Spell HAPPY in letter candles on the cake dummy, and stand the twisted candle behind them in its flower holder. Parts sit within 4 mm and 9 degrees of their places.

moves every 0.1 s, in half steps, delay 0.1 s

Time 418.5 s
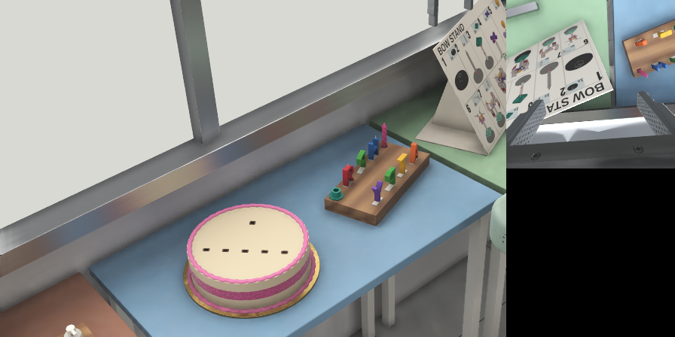C534 R598691669500600500420500440110e633610588

hold
R489504494
R475512487500502500500
R452522475504514502500
R430532466507526504460
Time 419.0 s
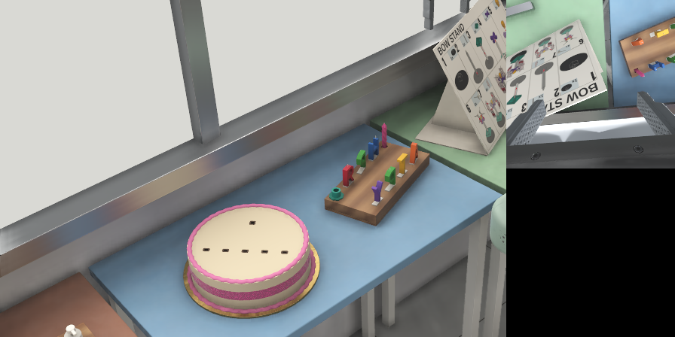C534 R594693667500600500418500442110e633610588

R417536459509540505460
R413538459511550506460
R416540458513556505464
R417542459514558503500
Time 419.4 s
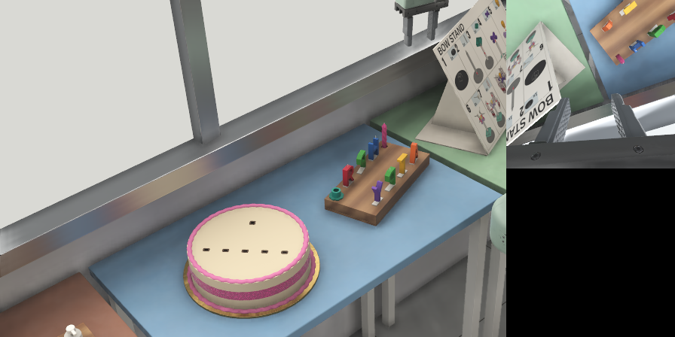C534 R576701658498600508404500472035e629611586

R423550462514558503500
R430560466515558501500
R439570470514558498500
R449580473514558498500
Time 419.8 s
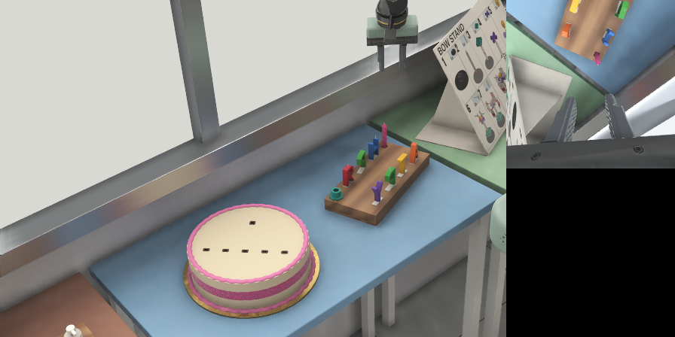C534 R560713650504598520401501516034e619613584

R459588479513554496500
R471592483512548495500
R480594490508536497500
R489590492504520500500
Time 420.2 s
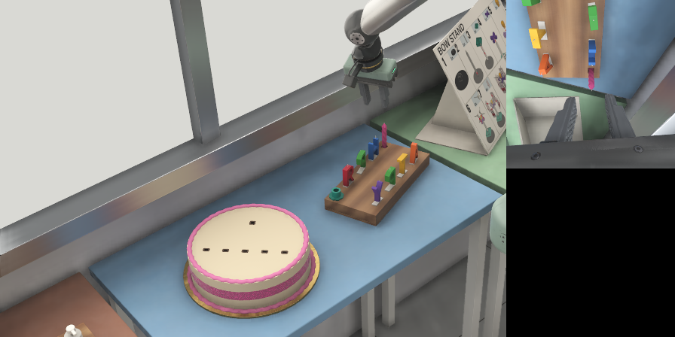C534 R551734645516595525415501552034e599622584

R495574497503510499500
R496550498
R498526499
hold
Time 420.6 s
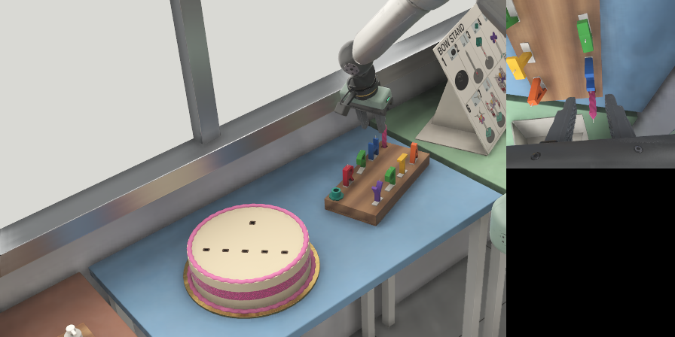C534 R550748644519595525419500558034e588630585

hold
hold
hold
R502530501
R501558503
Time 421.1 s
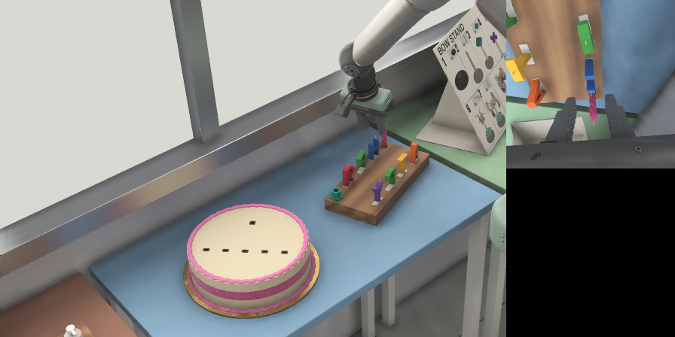C534 R550748644518595525419500558034e588631585

R498568504
R499562502
R500544500
R501526498
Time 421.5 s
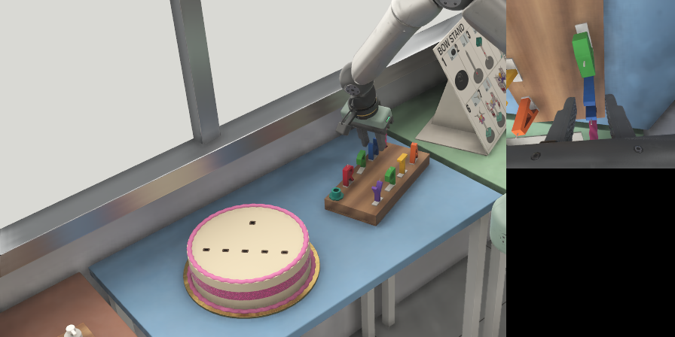C534 R550762645518595525419500558034e581638587

R501510498
R500502500
hold
R500500500500500500476
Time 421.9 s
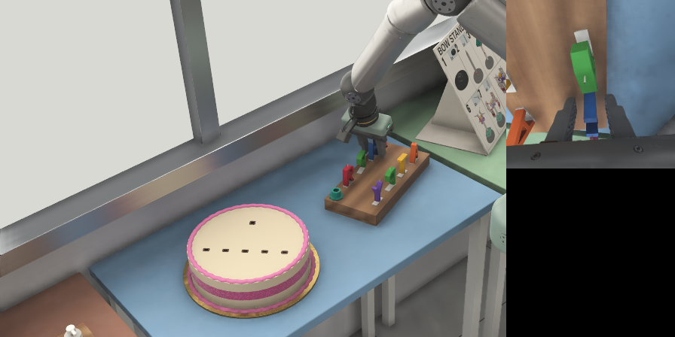C534 R550765645518595525419500558034e579640588

hold
hold
hold
hold
R500500500500500500497
R500500500500500500507
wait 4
R500476500
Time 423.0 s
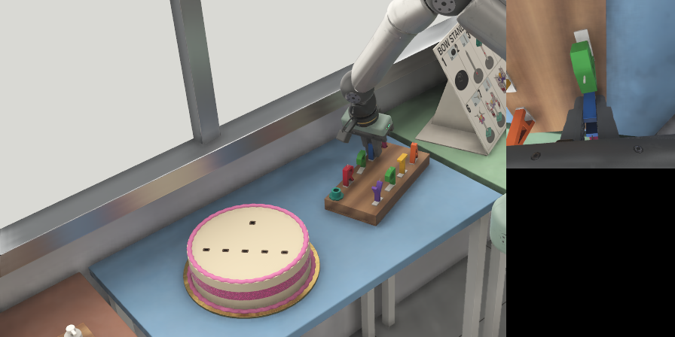C534 R550765645518595525419500558012e579640588

R500450500
R497426496500498500500
R489412492500494500500
R470412475500484500500
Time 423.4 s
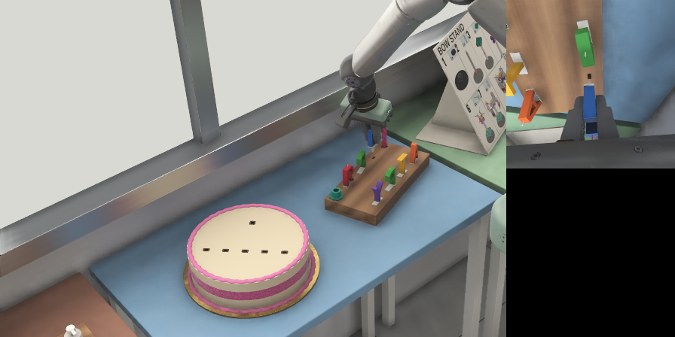C534 R549753644518595526418500557012e584634586

R451424459500474500500
R434446445500462500500
R422464437500452500500
R417482430500446500500
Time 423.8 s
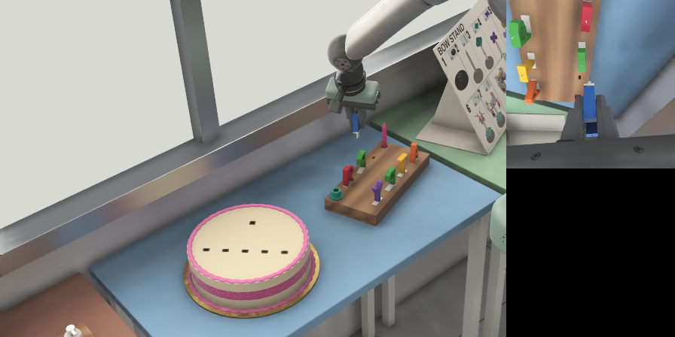C534 R537738634511595529407500535012e591627580

R417492430500444500500
R415500429500444500500
R415502429500442500500
R414502426500442500500
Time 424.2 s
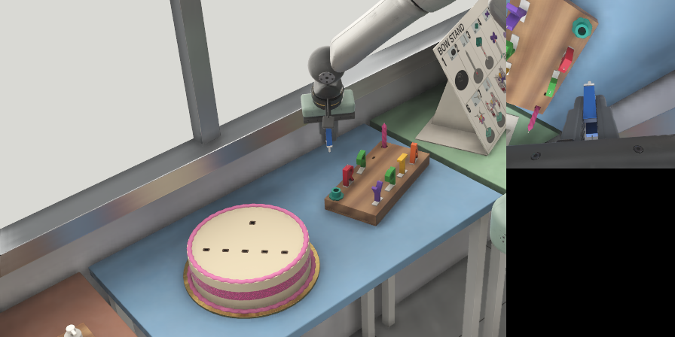C534 R519736618498595531400500493012e590628575

R416502427500442500500
R416502427500444500500
R416502427497444501500
R416502427497442501500
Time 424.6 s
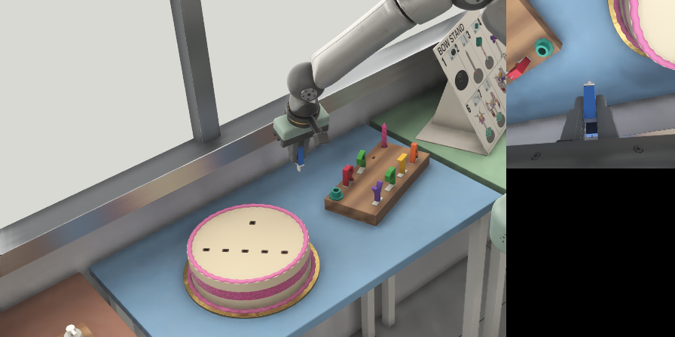C534 R500736602485595527413501450012e585632573

R418502428500442500500
R418502423500442500500
R418502423499444502500
R419502426499446502500
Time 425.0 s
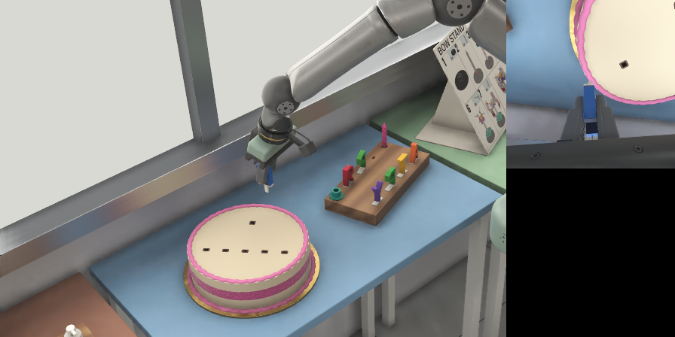C534 R481737585475595518444501417012e577639574

R419504426499448502500
R419506426500458500500
R419506426500468500500
R424508429499480502500
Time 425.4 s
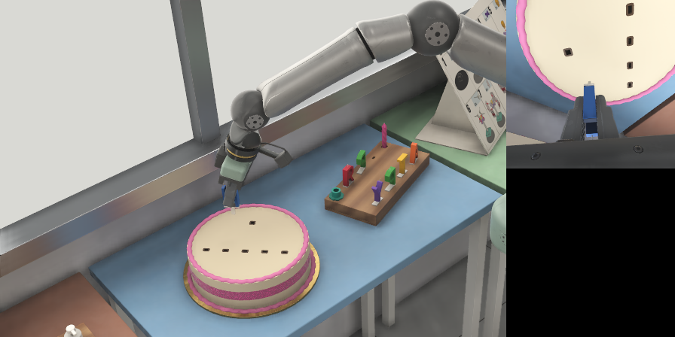C534 R463738568471595507476500403012e567652574

R432512440501492503500
R452516457
R474518477
R489510494499500502500
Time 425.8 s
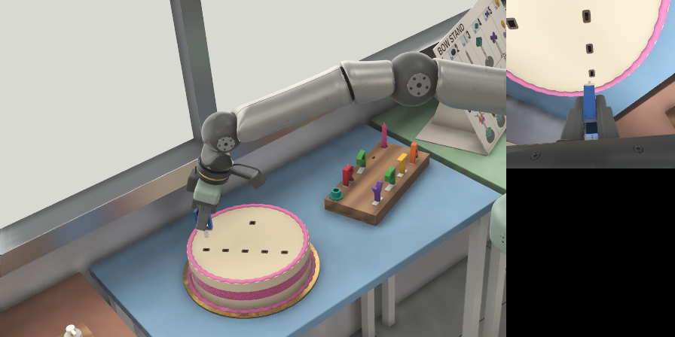C534 R450741556470595506483501402012e558673565

hold
R500498500
hold
hold
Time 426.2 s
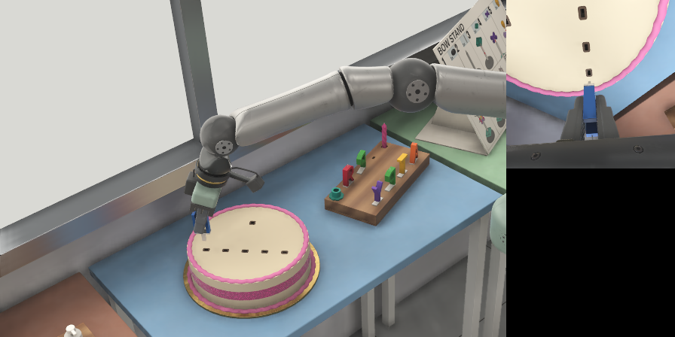C534 R450742556469595505483500401012e557676565

hold
R500510500
R499522502
R499526502
R499524502
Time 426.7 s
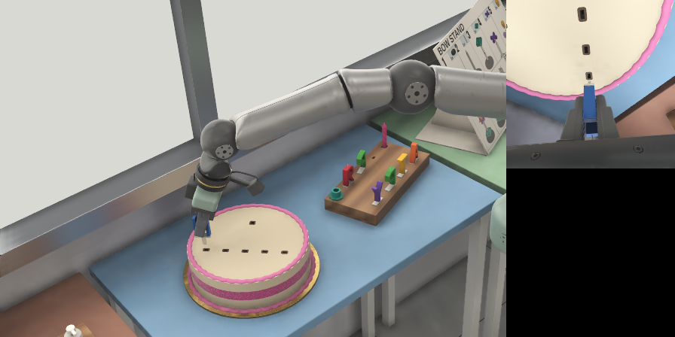C534 R450745556469595505483500401012e556676565

R502522501
R500520500
R500518500
R500522500
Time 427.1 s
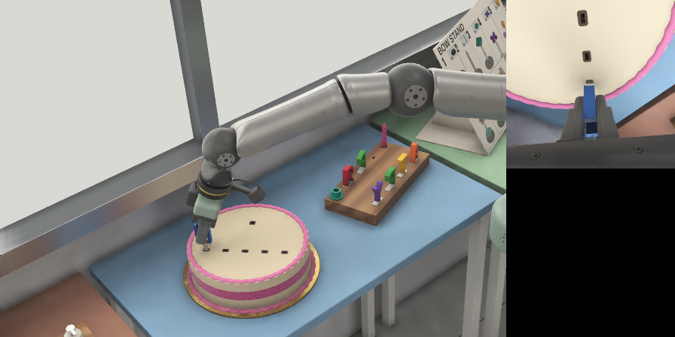C534 R450749556469595505483500401012e556678565

R500522500
R500518500
R500510500
hold
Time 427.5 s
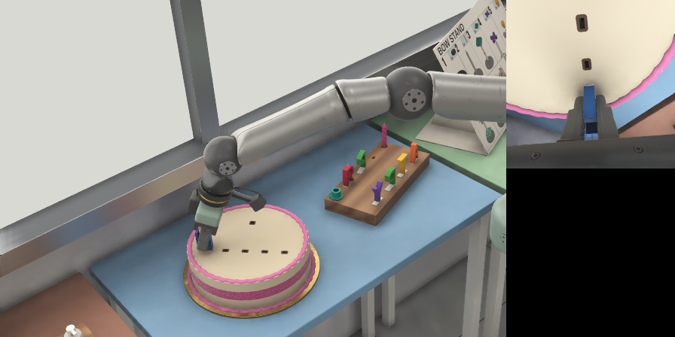C534 R450754556469595505483500401012e556680565

hold
R500502500500500500522
hold
hold
hold
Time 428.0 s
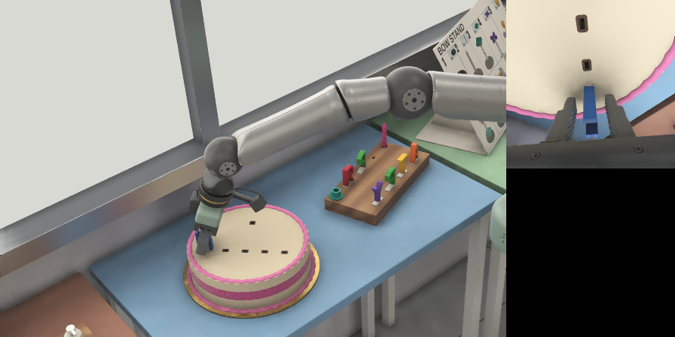C534 R450754556469595505483500401034e556680565

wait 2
R500480500
R502456501
R507426504500504500500
R515412510501508498500
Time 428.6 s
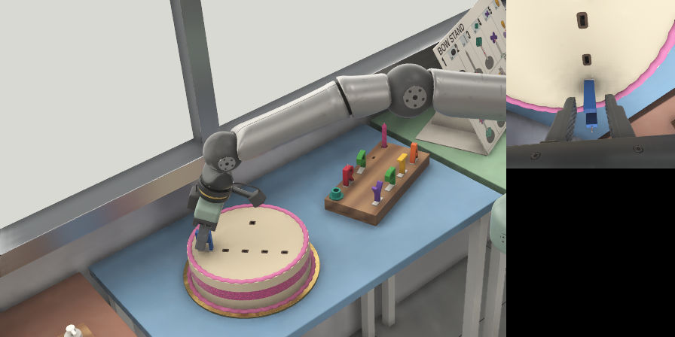C534 R450749556469595505483500401034e556678565

R536430526501514498500
R559462542498520499500
R578486554498530499500
R588504560499540497500
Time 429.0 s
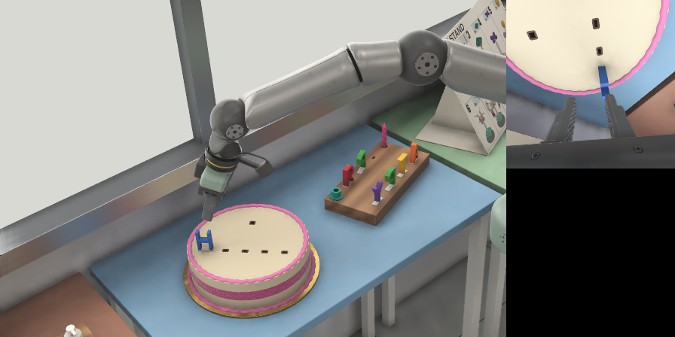C534 R458735562470595508473500404034e563660568

R592512561498546495500
R593512564497548496500e544440511
R592512561499548497500e543446509
R593512560499548497500
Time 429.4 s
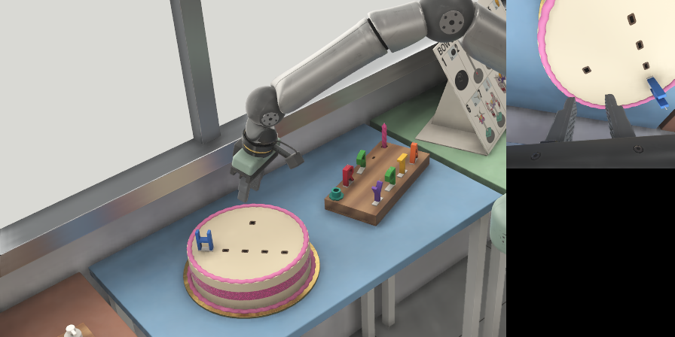C534 R478736576476596516442499419034e574643571

R591512559497548496500
R591512559497548496500
R592512561499548497500
R593512560499548497500
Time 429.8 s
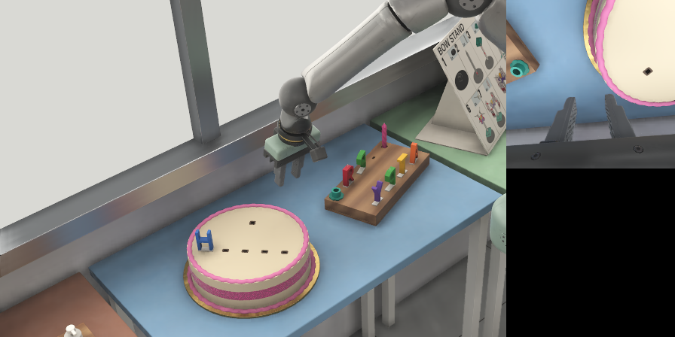C534 R498739589485596522416499446034e583633572

R591512559496548498500
R591512559496548498500
R591510559498548499500
R592510557498546499500
